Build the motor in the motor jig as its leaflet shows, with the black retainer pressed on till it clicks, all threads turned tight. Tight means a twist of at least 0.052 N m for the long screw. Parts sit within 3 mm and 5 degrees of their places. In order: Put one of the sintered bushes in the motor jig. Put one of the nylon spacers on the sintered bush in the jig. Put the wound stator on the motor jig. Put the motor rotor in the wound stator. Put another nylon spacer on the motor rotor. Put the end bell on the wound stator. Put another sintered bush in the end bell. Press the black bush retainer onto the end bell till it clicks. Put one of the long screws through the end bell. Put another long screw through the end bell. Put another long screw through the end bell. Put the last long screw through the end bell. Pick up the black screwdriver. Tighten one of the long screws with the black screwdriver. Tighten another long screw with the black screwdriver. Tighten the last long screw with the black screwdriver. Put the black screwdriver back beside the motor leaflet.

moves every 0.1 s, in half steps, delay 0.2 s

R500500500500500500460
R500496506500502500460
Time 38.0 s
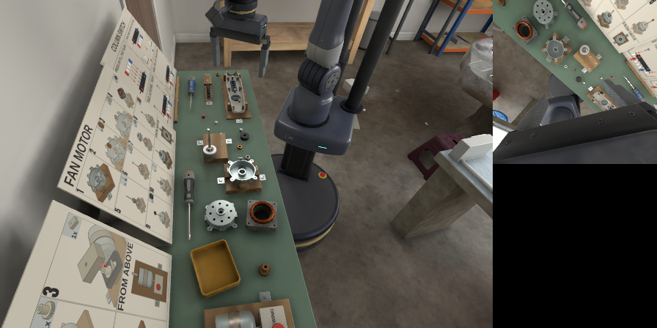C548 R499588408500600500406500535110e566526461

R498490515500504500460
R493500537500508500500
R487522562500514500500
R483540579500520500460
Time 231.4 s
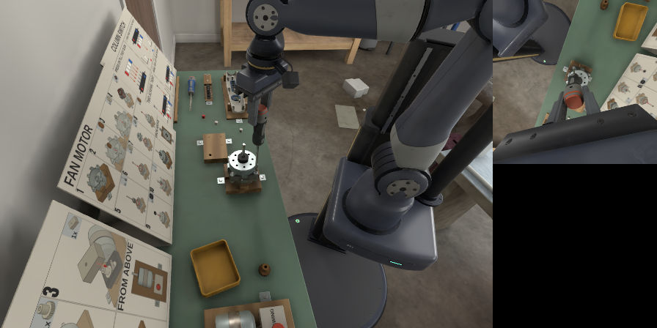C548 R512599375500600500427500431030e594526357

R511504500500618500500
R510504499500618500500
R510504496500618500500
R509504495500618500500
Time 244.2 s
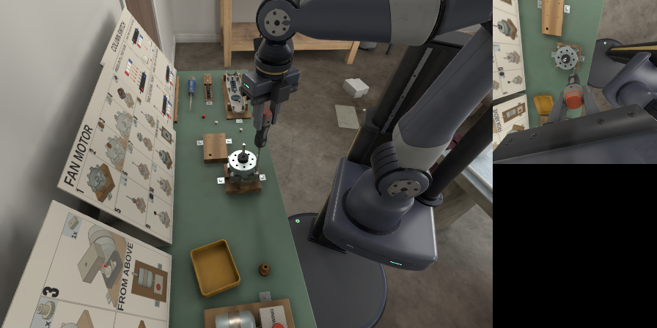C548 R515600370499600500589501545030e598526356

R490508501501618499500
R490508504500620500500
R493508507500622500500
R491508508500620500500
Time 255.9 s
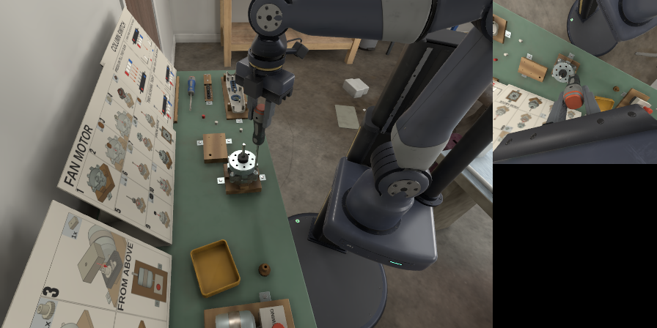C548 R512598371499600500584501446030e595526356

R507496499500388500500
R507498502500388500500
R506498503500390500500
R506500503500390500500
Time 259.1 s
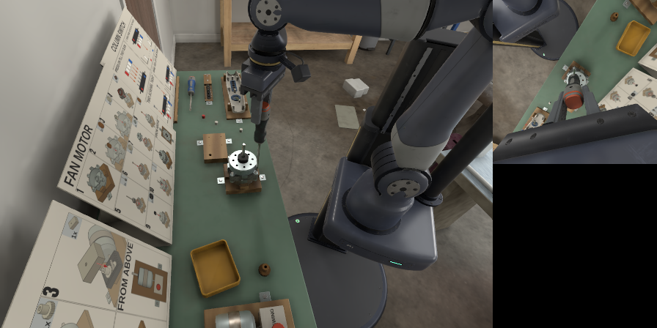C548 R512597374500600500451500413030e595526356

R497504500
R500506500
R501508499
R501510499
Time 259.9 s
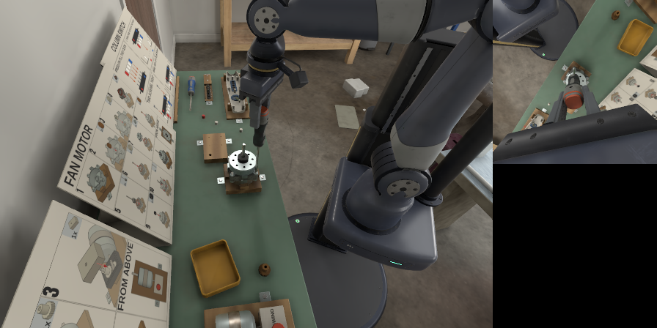C548 R512600374500600500451500413030e594526357

hold
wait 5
R500504500500518500500
R501508501500542500500
R503514503500554500500
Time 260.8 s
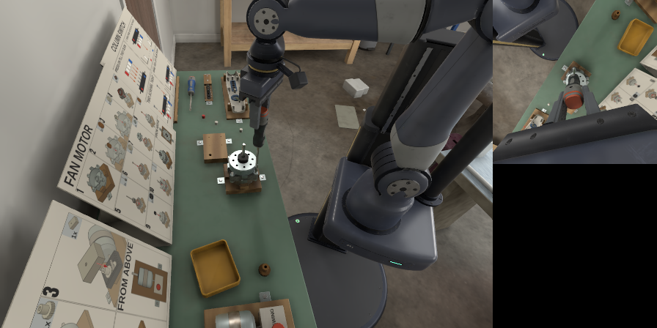C548 R512600374500600500449500414030e594526357

R504520502500558500500
R504522502500560500500
R503522500500560500500
R503524500500560500500
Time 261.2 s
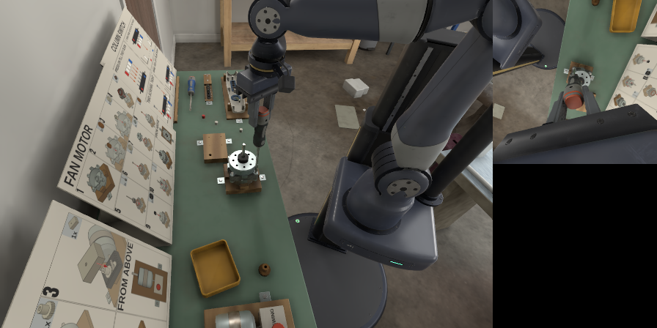C548 R513601374499600500420500440030e594526357

R503524500500560500500
R503524500499560499500
R503522500500560497500
R504522499500560497500
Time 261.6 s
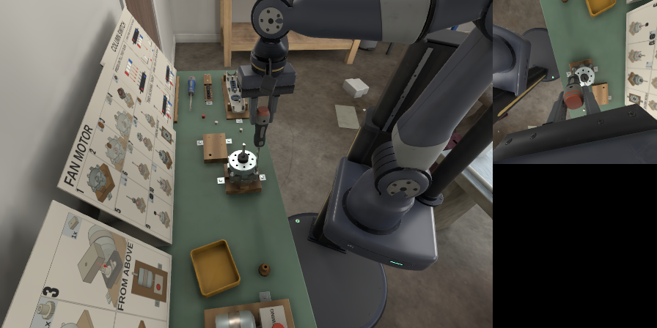C548 R513601375499600500401499487030e595526356

R504524499501560499500
R504524499500560500500
R504524499499562499500
R503524497500562497500
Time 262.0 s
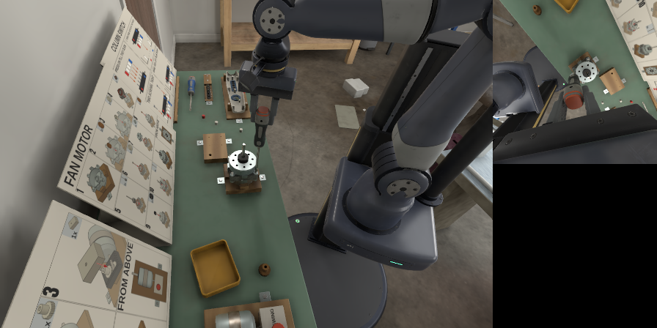C548 R514601375499600500405499530030e596526356

R504524496500560497500
R504524496500560497500
R504524496499560499500
R502524496499560499500
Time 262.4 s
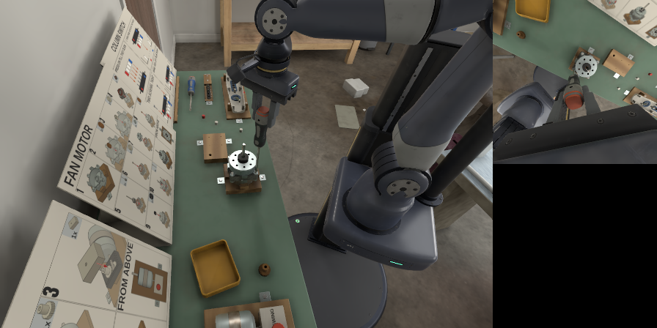C548 R515601374499600500428499569030e597526356

R502524496500560497500
R502524496500560497500
R502524496500560497500
R502524496500560497500
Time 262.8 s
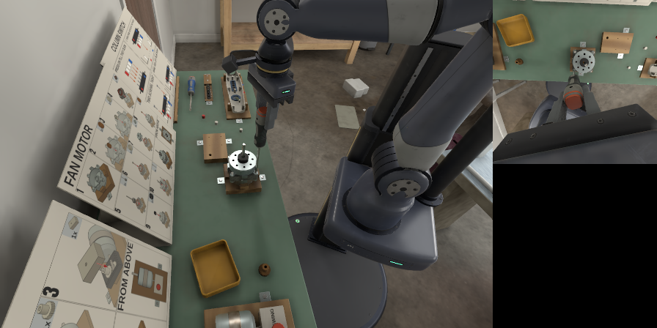C548 R515601374499600500465499594030e598526356

R500524494500560497500
R500526494500560497500
R500524494500560497500
R499524496497560497500
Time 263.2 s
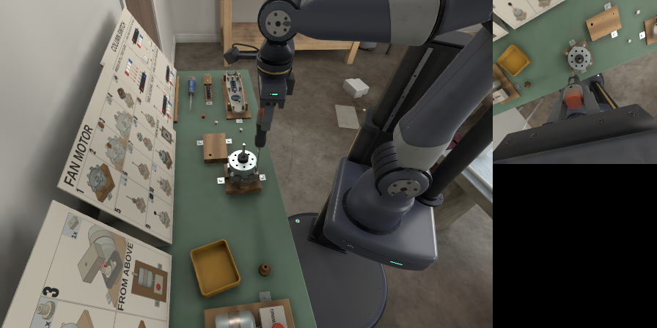C548 R516601373499600501508499600030e598526356

R499524496497560497500
R499526496497560497500
R499524496499560499500
R499524496499560499500
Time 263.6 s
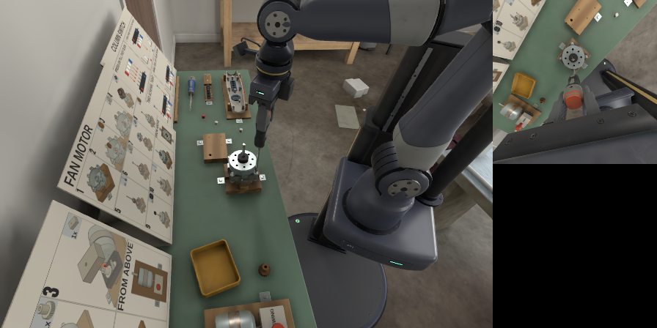C548 R515601372499600501551500586030e598526356

R496526496497560497500
R496524496497560497500
R496524496499560499500
R497526497499560499500
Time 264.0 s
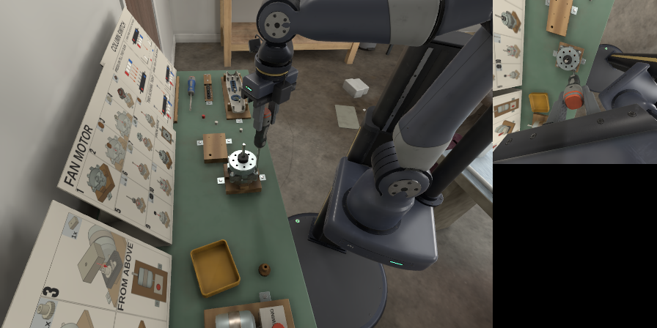C548 R515601371499600501580501560030e598526356

R496524498499560499500
R496524498497560497500
R496524498499558499500
R496524498499560499500
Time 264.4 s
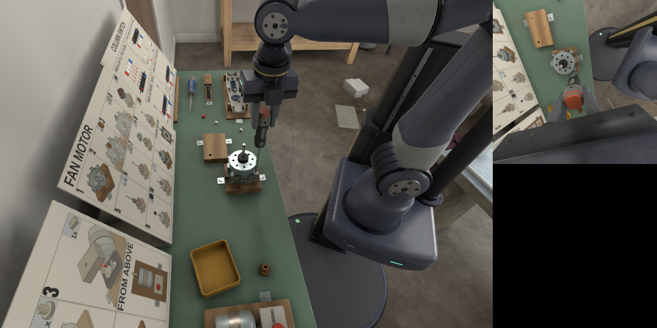C548 R514601371499600501599501514030e596526356

R496524498499560499500
R496524498499560499500
R497524500497560500500
R496524501497560500500
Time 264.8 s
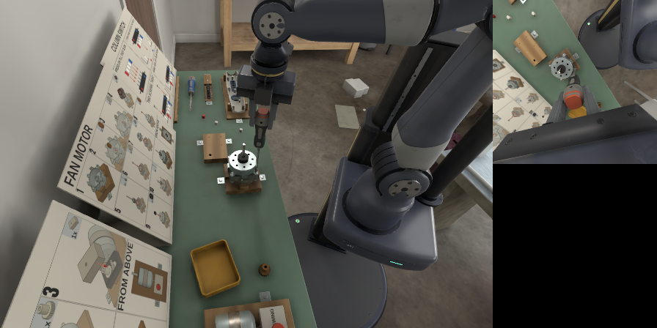C548 R513601371500600501595501469030e595526356

R496526501499560499500
R496526501499560499500
R496524501500558500500
R497524500500542500500
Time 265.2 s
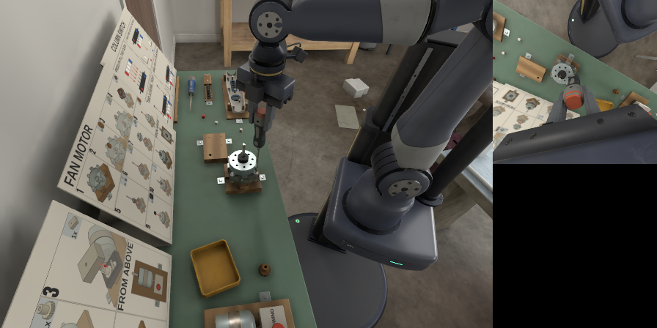C548 R513601371500600501576501435030e595526356

hold
R500524500
hold
hold
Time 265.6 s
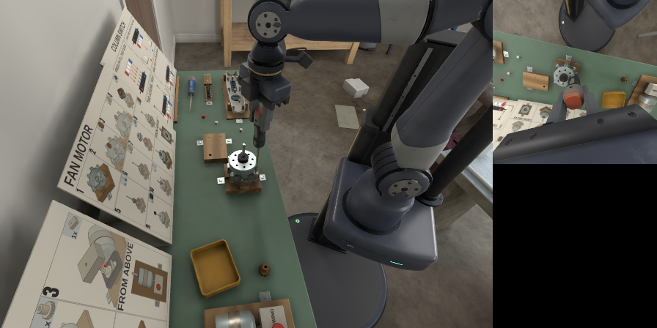C548 R512601372500600501559501419030e594526356

R500512500
R500496500
R501486499499478499500
R501482499500446500500
R503484497500416500500
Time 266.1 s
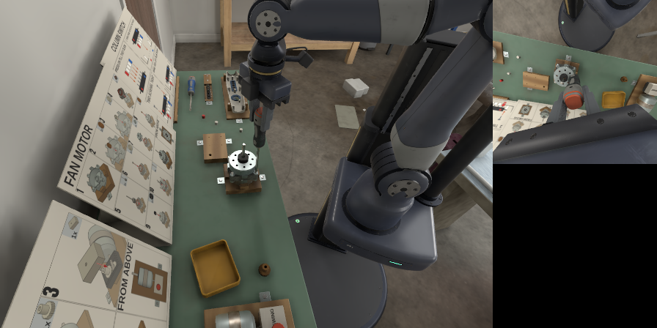C548 R512599372500600500564500423030e595526356

R504482496500396500500
R503480497500388500500
R504480502500384500500
R504482507499384499500
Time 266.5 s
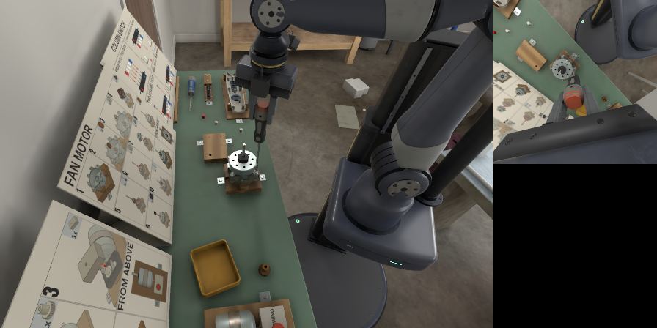C548 R513596371500600500597500475030e596526356

R504484516499386499500
R501490524500384500500
R500496530500384500500
R499498534500384500500
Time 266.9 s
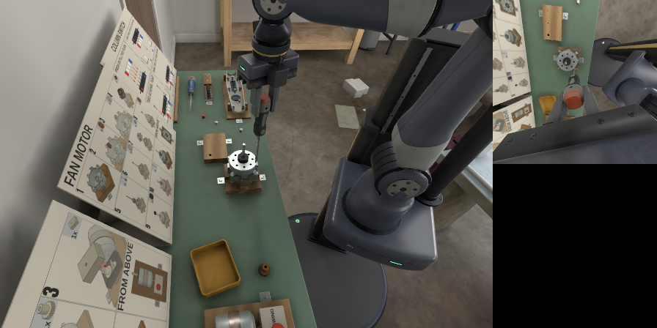C548 R514592374500600500581500559030e597526356

R499498537500386500500
R497500538501386501500
R496502537501384501500
R495500532500384500500
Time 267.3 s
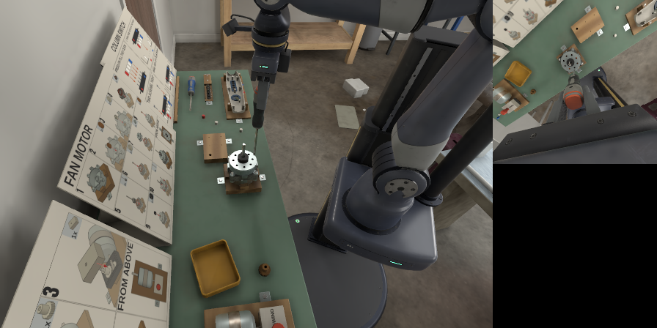C548 R513592382500600500496500600030e594526357

R495500530501386499500
R495506524501384501500
R495510515500384500500
R496510507500386500500
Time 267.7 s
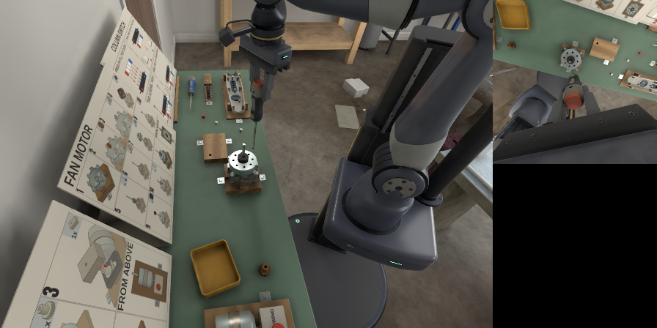C548 R512592389500600500427500568030e592526358

R494510503501384501500
R494512500501384501500
R496512498500386500500
R496508498500396500500
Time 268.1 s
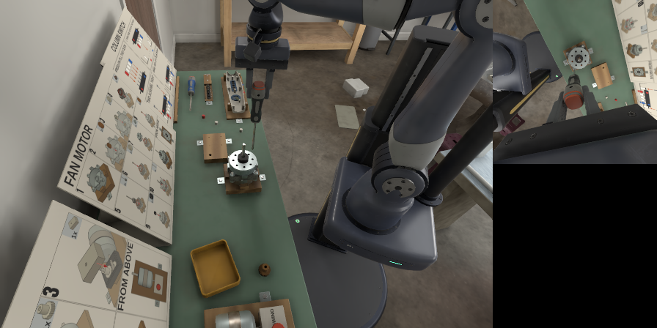C548 R511595390500600500401500488030e590526359

R497506497500412500500
R500504497500444500500
R500502497500478500500
hold
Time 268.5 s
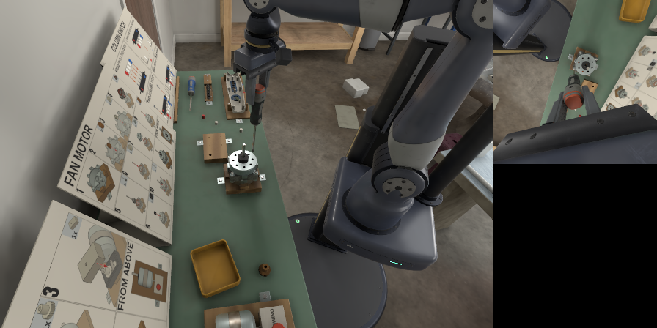C548 R510597390500600500433500426030e589527359

R500500500
hold
R500502500
hold
hold
